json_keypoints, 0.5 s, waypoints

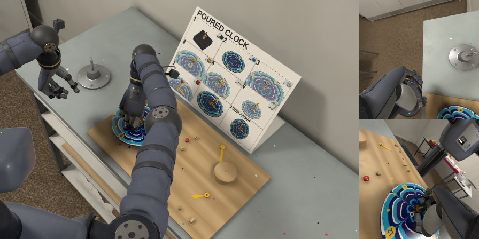R 579 -176 40, -3 1 -100, -98 20 3, 14, tips 17 26 107, 18 67 108, 7 43 74, -10 41 66, -21 39 59. L 599 36 147, -5 -57 -82, -7 -81 58, 32, tips 15 -23 124, 24 -70 125, 6 -70 125, -10 -41 66, -22 -39 60. Base. Camera -191 -281 1112, 60 -2 -80, 5 -100 6
{"right": {"points": [583.1, -176.8, 159.7, 596.0, -179.1, 39.2, 562.3, -172.4, 40.4], "thumb": [16.7, 25.9, 106.9], "index": [17.6, 67.1, 108.0], "middle": [6.5, 43.5, 74.3], "ring": [-10.2, 40.6, 65.6], "little": [-21.1, 39.4, 59.2]}, "left": {"points": [604.9, 105.3, 244.7, 597.0, 15.1, 161.7, 600.5, 57.8, 131.5], "thumb": [14.6, -22.6, 124.0], "index": [23.6, -69.8, 125.0], "middle": [6.2, -70.3, 125.3], "ring": [-10.1, -40.7, 65.9], "little": [-21.5, -39.4, 59.5]}, "base": [0.0, 0.0, 0.000]}

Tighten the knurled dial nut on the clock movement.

{"right": {"points": [583.0, -177.2, 159.7, 589.1, -178.8, 39.5, 569.7, -174.2, 40.1], "thumb": [17.4, 33.3, 104.2], "index": [18.7, 57.3, 104.9], "middle": [6.5, 43.5, 71.2], "ring": [-10.2, 40.6, 62.6], "little": [-21.1, 39.4, 56.2]}, "left": {"points": [604.8, 105.7, 244.9, 597.0, 15.6, 161.9, 600.4, 58.2, 131.7], "thumb": [14.5, -22.8, 124.0], "index": [23.6, -69.8, 124.9], "middle": [6.2, -69.8, 125.2], "ring": [-10.1, -40.8, 65.3], "little": [-20.9, -39.5, 58.9]}}
